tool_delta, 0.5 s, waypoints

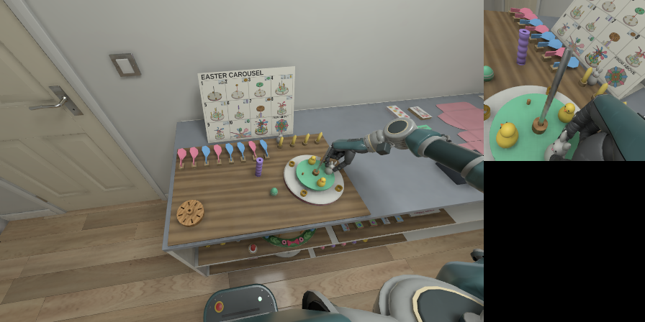R 330 535 397, -20 96 -21, -72 0 69, 6, tips 16 31 124, 16 59 125, 7 45 63, -10 43 56, -22 42 51. Base. Camera 620, 0 78 62, 100 0 0

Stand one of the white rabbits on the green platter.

R500500500500500500504t500497500i500503500m500500500r500499500l500500500 B500500500
